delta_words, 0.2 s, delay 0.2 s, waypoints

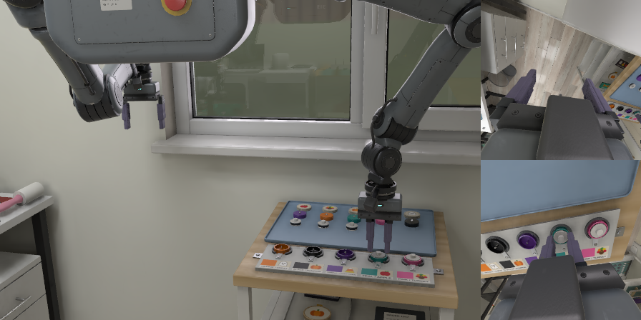R 298 542 1176, 0 100 0, 96 0 -27, 27. L -293 322 1591, 0 100 0, 99 0 -13, 94. Base. Camera 586, -1 27 96, 100 4 0

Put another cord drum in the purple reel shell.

R left 7 up 11 away 60 tipaway 0 L right 0 B500500500
